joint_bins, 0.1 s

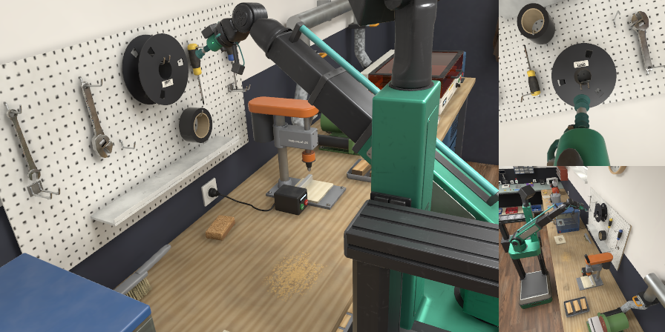R joints -79 124 124 127 11 -63 -10, 161 767 642, 0 88 -47, -100 0 0, 40. Torso joints 685. Camera -778 -4 880, 74 51 -43, 53 -84 -10

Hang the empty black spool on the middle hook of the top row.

done
